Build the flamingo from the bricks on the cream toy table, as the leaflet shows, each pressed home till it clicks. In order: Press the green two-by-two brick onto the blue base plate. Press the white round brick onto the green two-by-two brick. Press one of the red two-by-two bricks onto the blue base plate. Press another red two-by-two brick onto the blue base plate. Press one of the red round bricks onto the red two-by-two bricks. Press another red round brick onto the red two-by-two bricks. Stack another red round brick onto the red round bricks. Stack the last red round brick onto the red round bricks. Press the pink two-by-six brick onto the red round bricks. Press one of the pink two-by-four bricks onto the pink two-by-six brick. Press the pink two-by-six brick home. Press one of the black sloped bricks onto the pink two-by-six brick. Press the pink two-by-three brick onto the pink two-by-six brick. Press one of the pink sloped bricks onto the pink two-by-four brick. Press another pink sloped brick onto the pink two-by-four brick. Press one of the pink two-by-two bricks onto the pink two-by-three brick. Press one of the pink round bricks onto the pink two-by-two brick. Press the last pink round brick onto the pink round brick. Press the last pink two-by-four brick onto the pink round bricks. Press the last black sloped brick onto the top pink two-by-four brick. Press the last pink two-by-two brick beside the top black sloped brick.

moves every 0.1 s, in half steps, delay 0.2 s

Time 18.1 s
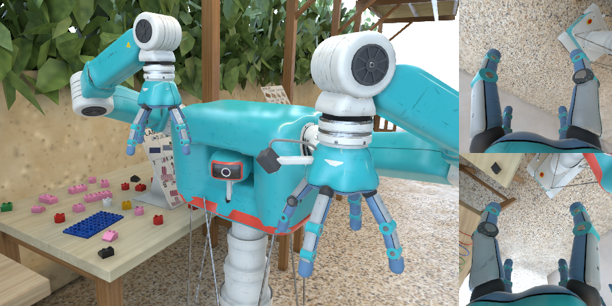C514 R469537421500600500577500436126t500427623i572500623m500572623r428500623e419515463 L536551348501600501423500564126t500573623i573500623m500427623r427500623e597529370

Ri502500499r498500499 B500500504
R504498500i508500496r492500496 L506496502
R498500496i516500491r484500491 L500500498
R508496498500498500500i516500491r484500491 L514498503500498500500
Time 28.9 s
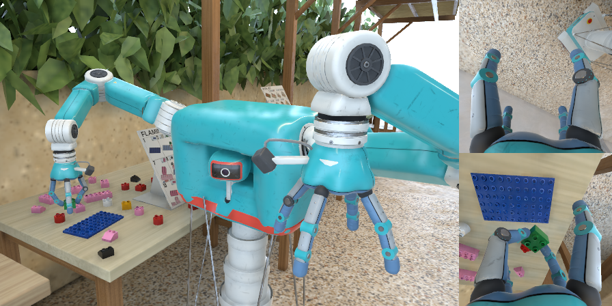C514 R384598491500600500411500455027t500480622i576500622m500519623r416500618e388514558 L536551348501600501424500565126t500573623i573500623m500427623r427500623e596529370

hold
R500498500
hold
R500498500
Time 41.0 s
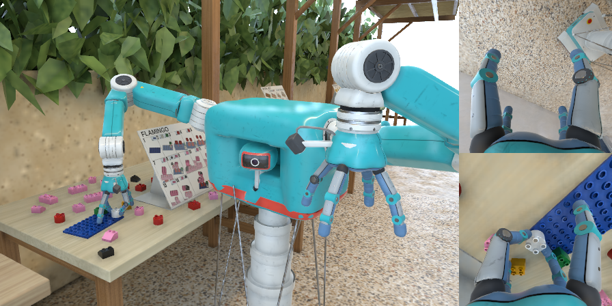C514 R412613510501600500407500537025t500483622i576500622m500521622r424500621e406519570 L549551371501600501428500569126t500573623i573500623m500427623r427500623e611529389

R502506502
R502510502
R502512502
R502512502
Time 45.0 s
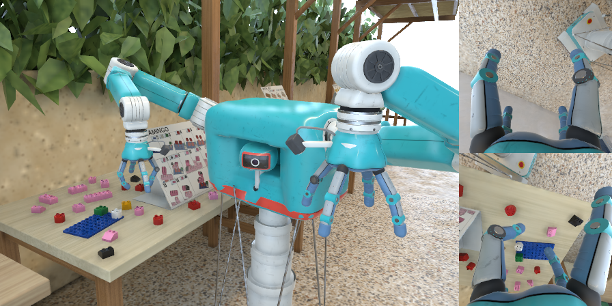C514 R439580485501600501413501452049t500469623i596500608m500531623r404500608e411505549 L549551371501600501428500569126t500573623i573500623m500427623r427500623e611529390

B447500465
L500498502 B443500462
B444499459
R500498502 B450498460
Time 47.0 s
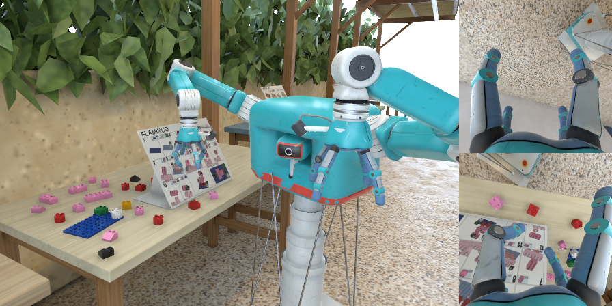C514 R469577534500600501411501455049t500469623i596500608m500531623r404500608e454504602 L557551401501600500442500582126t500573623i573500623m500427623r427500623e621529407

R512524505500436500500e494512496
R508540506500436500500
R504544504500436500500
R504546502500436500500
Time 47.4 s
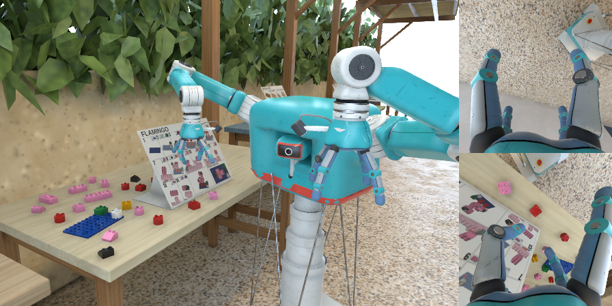C514 R472576535500600501440501420049t500469623i596500608m500531623r404500608e453505603 L557551401501600500442500582126t500573623i573500623m500427623r427500623e620529407

R502546502498434500500
R502544502498434500500
R502544502500436500500e491524488
R502544500500436500500e491522488
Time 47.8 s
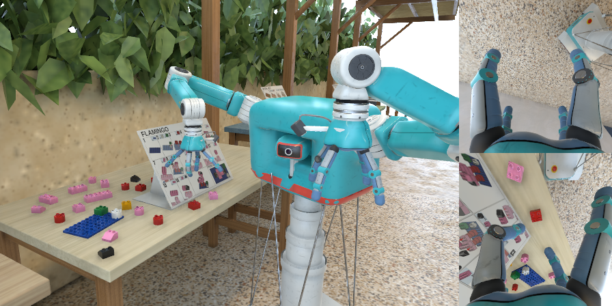C514 R472587535500600500486500401049t500469623i596500608m500531623r404500608e450512601 L556551401501600501442500582126t500573623i573500623m500427623r427500623e620529407

R502542500500436500500e491526488
R500540502500438500500e492526492
R500540502500442500500e493524490
R500534500500450500500
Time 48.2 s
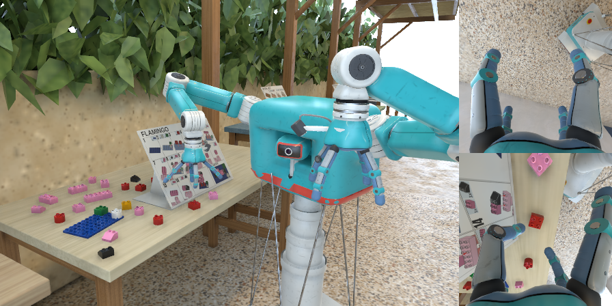C514 R472597535500600500534500406049t500469623i596500608m500531623r404500608e448517599 L556551401501600500442500582126t500573623i573500623m500427623r427500623e620529407

R502528500500458500500
R502514502500474500500
R500502502
hold
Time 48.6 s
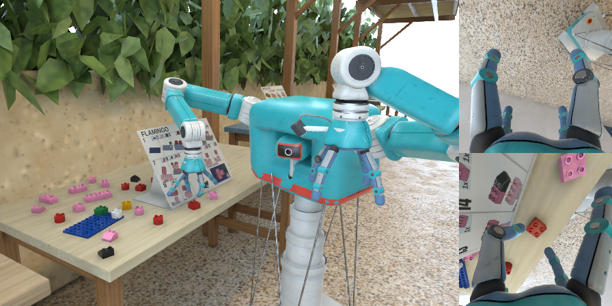C514 R473605535501600500568500426049t500469623i596500608m500531623r404500608e447522597 L556551401501600500442500582126t500573623i573500623m500427623r427500623e620530407

hold
R502510500
R504524498498500502500t500503500m500496500
R504532498t500504499i499500501m500495499r501500501
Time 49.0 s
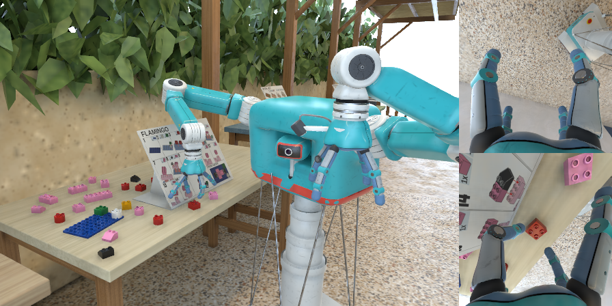C514 R472606535501600500570500429049t500469623i596500608m500531623r404500608e447523597 L556551401501600500442500582126t500573623i573500623m500427623r427500623e620530407

R502534502t500504500i501500500m500497500r499500500
R500526502t500505500m500495500
R500516500t500504500
R502506500t500505500m500495500
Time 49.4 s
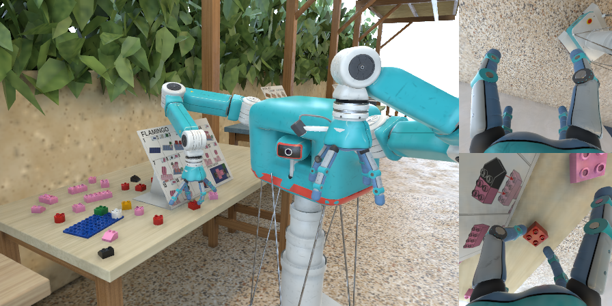C514 R473612535500600500570500429041t500473623i596500608m500528623r404500608e446527595 L556551401501600500442500582126t500573623i573500623m500427623r427500623e620530407

Rt500505500m500495500
Rt500505500i501500499m500495500r499500499
Rt500505500m500495500
R500494502t500503498i501500499m500496498r499500499
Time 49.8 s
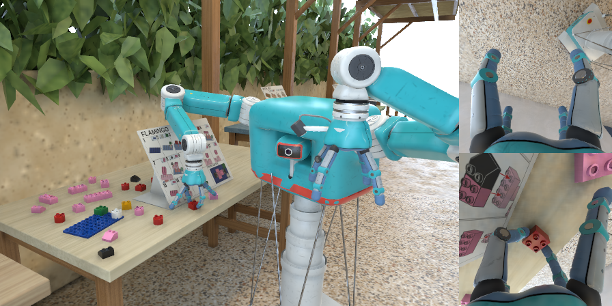C514 R473615535500600500570500429031t500479623i595500609m500523623r405500609e446529594 L556551401501600500442500582126t500573623i573500623m500427623r427500623e620530407

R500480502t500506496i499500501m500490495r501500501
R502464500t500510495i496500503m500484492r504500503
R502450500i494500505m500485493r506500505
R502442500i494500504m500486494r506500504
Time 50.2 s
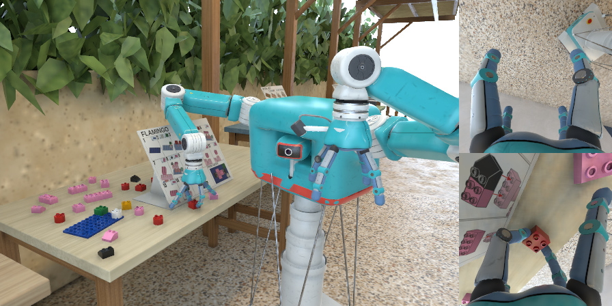C514 R473613535500600500570500429028t500480623i595500610m500521623r405500610e446528595 L556551401501600500442500582126t500573623i573500623m500427623r427500623e620530407

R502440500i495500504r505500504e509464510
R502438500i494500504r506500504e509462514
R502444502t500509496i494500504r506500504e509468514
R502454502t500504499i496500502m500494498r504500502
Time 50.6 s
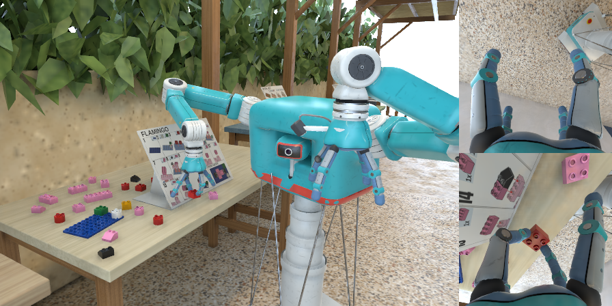C514 R473602535500600499570500429025t500481622i588500615m500520622r412500615e447521597 L556551401501600500442500582126t500573623i573500623m500427623r427500623e620530407

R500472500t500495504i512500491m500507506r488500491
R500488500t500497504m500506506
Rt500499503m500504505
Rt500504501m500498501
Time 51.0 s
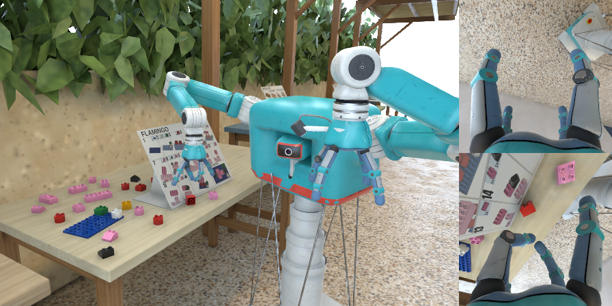C514 R473593535500600500570500429005t500490620i586500617m500508618r414500617e449516600 L557551401501600500442500582126t500573623i573500623m500427623r427500623e620530407

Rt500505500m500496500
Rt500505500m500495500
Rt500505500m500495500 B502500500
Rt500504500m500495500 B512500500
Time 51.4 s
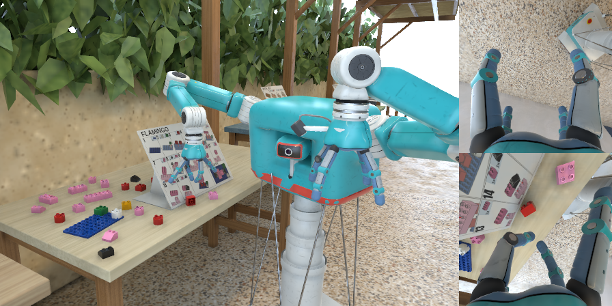C514 R473592535500600500570500429007t500490623i596500609m500511623r404500609e449516600 L556551401501600500442500582126t500573623i573500623m500427623r427500623e620530407

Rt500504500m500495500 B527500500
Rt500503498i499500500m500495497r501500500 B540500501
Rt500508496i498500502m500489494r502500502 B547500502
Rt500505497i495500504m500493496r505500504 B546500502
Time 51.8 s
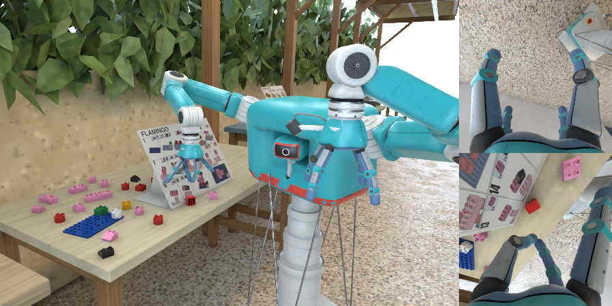C514 R468592532499600499570500429000t500495623i596500609m500507624r404500609e444516596 L552551398501600500442500582126t500573623i573500623m500427623r427500623e615529403

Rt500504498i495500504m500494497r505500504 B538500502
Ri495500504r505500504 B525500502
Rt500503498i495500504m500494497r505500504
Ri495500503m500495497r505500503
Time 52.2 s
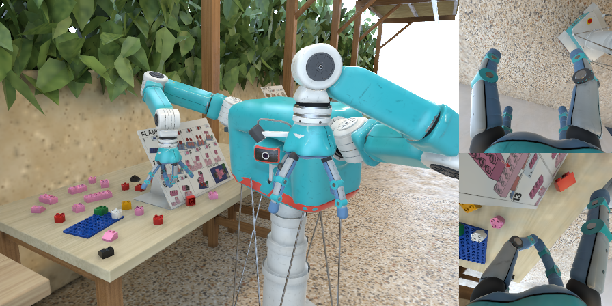C514 R452593521500600500570500429000t500496623i592500612m500506623r408500612e429516586 L535551386501600501442500582126t500573623i573500623m500427623r427500623e600530392

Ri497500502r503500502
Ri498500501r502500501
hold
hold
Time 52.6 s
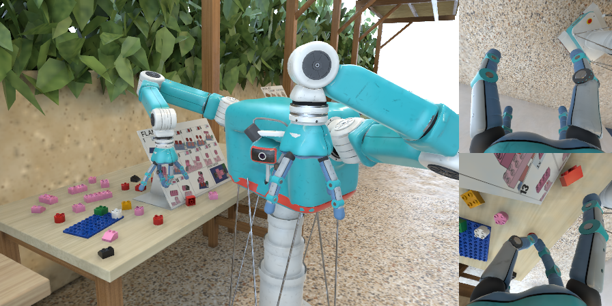C514 R451592519499600500570500429000t500496623i587500616m500506623r413500616e426516584 L535551385501600500442500581126t500573623i573500623m500427623r427500623e598529391

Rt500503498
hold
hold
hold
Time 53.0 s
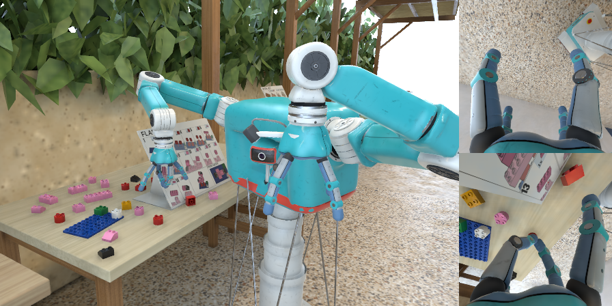C514 R450592519500600500570500429000t500496623i586500616m500506623r414500616e426516584 L534551385501600500442500581126t500573623i573500623m500427623r427500623e598530391

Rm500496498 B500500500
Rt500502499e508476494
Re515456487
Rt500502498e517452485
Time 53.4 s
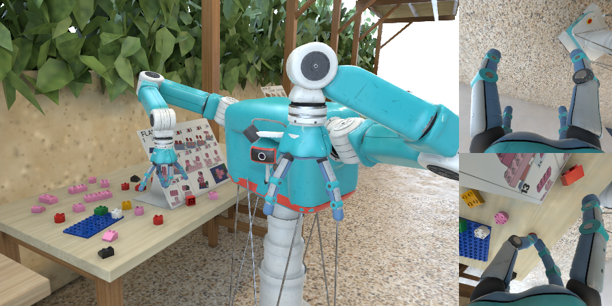C514 R450592519500600500570500429000t500496623i586500616m500505623r414500616e426516584 L534551385501600500442500581126t500573623i573500623m500427623r427500623e598530391

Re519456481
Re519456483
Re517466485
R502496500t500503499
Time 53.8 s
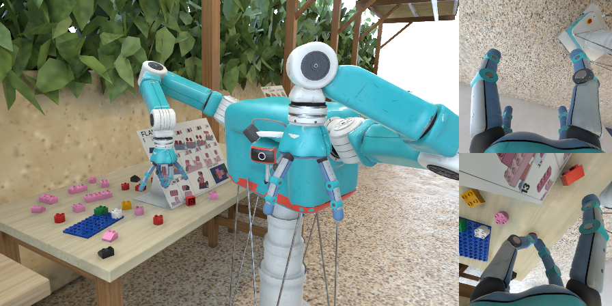C514 R450592519500600500570500429000t500495622i586500616m500505623r414500616e430506580 L534551385501600500442500581126t500573623i573500623m500427623r427500623e598529391

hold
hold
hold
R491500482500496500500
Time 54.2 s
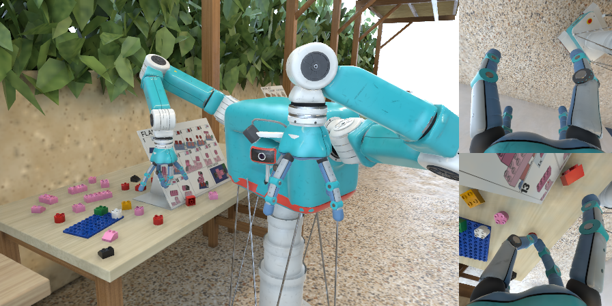C514 R450592519500600500570500429000t500495622i586500616m500505623r414500616e432501579 L534551385501600500442500581126t500573623i573500623m500427623r427500623e598530391

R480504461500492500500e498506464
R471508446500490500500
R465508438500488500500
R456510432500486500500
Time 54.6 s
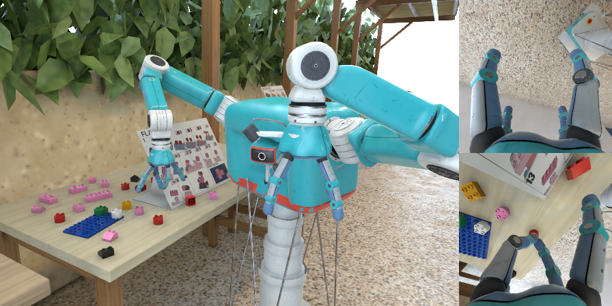C514 R448593515500600500573500431000t500495623i586500616m500505623r414500616e432502575 L534551385501600500442500581126t500573623i573500623m500427623r427500623e598530391

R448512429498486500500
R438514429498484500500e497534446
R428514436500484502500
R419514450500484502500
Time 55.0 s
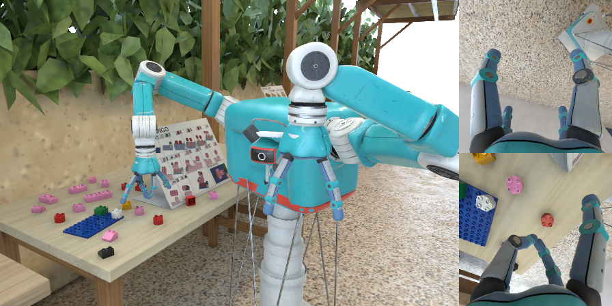C514 R439596500500600500579500439000t500495623i586500616m500505623r414500616e430508564 L534551385501600500442500581126t500573623i573500623m500427623r427500623e598530391

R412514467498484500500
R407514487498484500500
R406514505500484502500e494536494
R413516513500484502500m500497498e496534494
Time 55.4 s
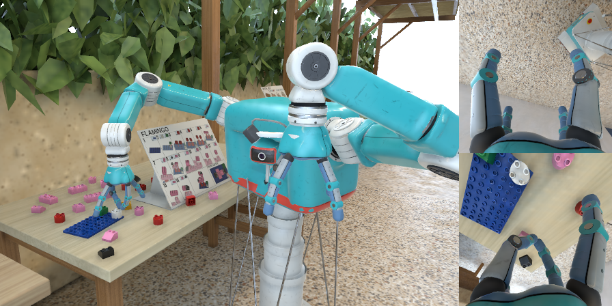C514 R421600488501600500586500449000t500495623i586500616m500505623r414500616e429518555 L534551385501600500442500581126t500573623i573500623m500427623r427500623e598530391

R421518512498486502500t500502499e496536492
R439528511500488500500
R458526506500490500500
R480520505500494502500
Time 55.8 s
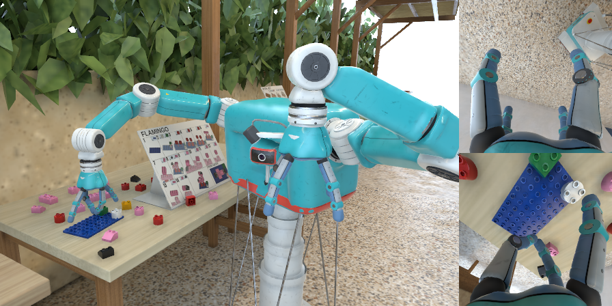C514 R401605489500600500591500459000t500495623i586500616m500506623r414500616e428527553 L534551385501600501442500581126t500573623i573500623m500427623r427500623e598530391

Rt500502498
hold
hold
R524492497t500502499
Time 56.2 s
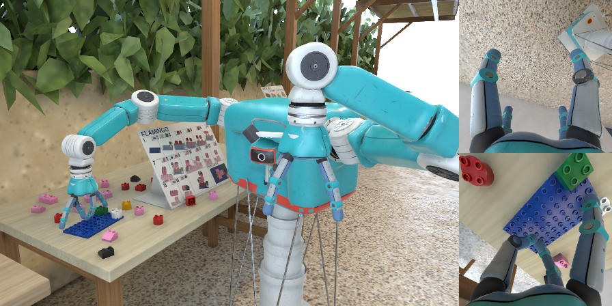C514 R396609490500600500593500464000t500495622i586500616m500506623r414500616e428532551 L534551385501600500442500581126t500573623i573500623m500427623r427500623e598530391

R550488493t500489503i503500498m500510502r497500498
R568484490t500467504i507500495m500533504r493500495
R580482490t500455501i509500494m500545502r491500494
R592482493t500467499i507500494m500539499r493500494e506458508
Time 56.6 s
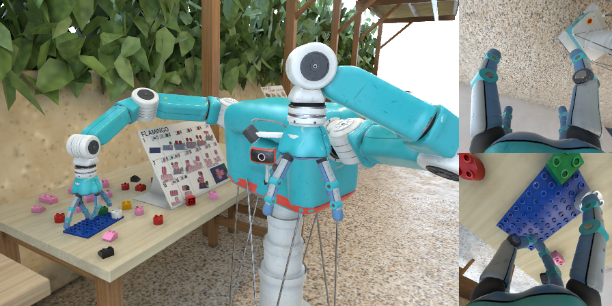C514 R401608489500600500593500464000t500493623i586500616m500507623r414500616e428529552 L534551385501600501442500581126t500573623i573500623m500427623r427500623e598530391

R600480499t500480497i505500496r495500496e508454508
R603478508t500492498e509456510
R601478518500498498500e509458512
R598478533m500501499
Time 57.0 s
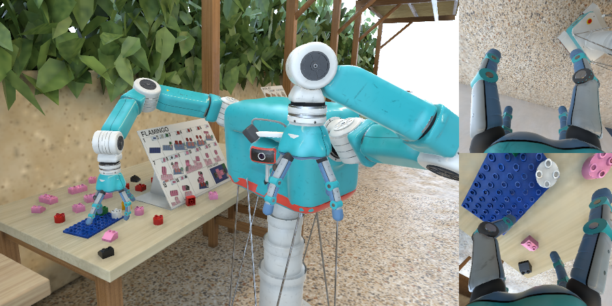C514 R420604488499600500593500464087t500450624i595500609m500550625r405500609e429521554 L534551385501600501442500581126t500573623i573500623m500427623r427500623e598529391

R593476549
R582478566t500501500m500499499
R570480574e505462546
R560486579e505466548
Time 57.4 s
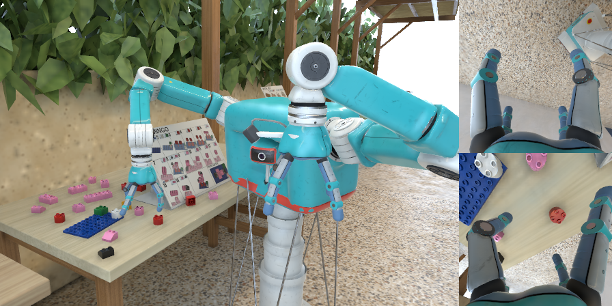C514 R441600495500600499593500464094t500446623i597500608m500553623r403500608e430512559 L534551385501600501442500581126t500573623i573500623m500427623r427500623e598530391

R552492575502498500500e502478544
R541506562e500492530
R531516546e497500516
R517512525
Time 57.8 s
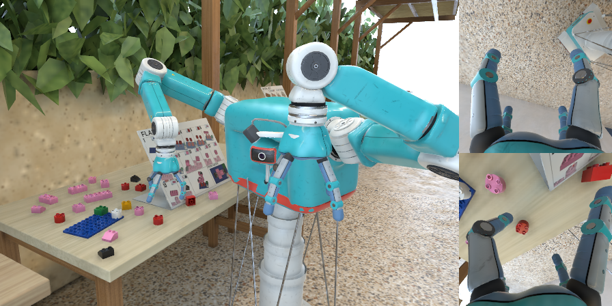C514 R455597512500600499594500465092t500447623i597500608m500553623r403500608e431505569 L534551385501600501442500581126t500573623i573500623m500427623r427500623e598530391

R506504508
hold
hold
hold
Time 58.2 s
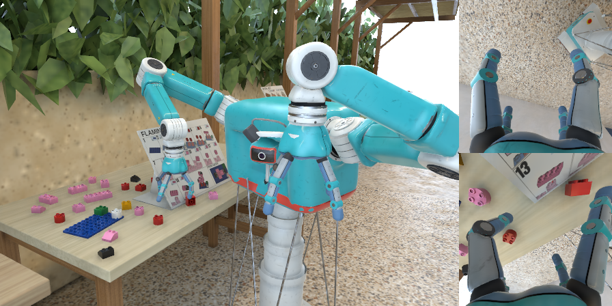C514 R459600518500600500594500465092t500447623i597500608m500553623r403500608e431505571 L534551385501600500442500581126t500573623i573500623m500427623r427500623e598529391

hold
B496500500
B484500500
B469500500
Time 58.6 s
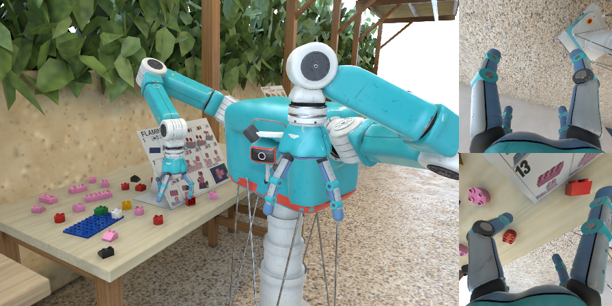C514 R459600518500600500594500465092t500447623i597500608m500553623r403500608e431505571 L534551385501600501442500581126t500573623i573500623m500427623r427500623e598529391

B457500500
B452500500
B453500500
B460500500
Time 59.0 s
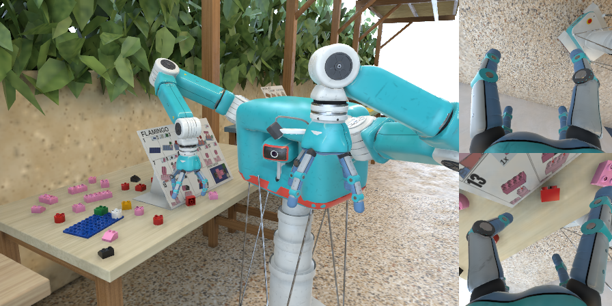C514 R472600527500600500594500465092t500447623i597500608m500553623r403500608e441505578 L547551394501600500442500581126t500573623i573500623m500427623r427500623e609529399

B472500500
B487500500
R496500498
hold
